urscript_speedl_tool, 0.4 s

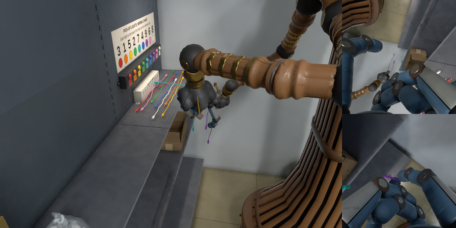R 263 859 1634, -31 80 51, 86 47 -21, 0, tips 0 27 138, 9 0 178, 0 -24 95, -10 0 177. L 81 477 839, 9 92 38, -69 34 -64, 0, tips 0 -27 137, 54 0 179, 0 22 91, -55 0 179. Base. Camera 1641, -2 48 88, 100 5 0

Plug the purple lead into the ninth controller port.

speedl(in_tool([0.021, -0.025, -0.044, 0.00, 0.00, 0.00]), a=5) # right
rq_move(255) # right
set_thumb([0.000, 0.003, -0.005]) # right
set_index([0.000, 0.000, 0.000]) # right
set_middle([0.000, 0.000, 0.000]) # right
set_ring([0.000, 0.000, 0.000]) # right
speedl(in_tool([-0.011, -0.018, -0.051, 0.00, 0.00, 0.00]), a=5) # left
rq_move(255) # left
set_thumb([0.000, 0.000, 0.000]) # left
set_index([0.000, 0.000, 0.000]) # left
set_middle([0.000, 0.000, 0.000]) # left
set_ring([0.000, 0.000, 0.000]) # left
set_base([0.000, 0.000, 0.000])
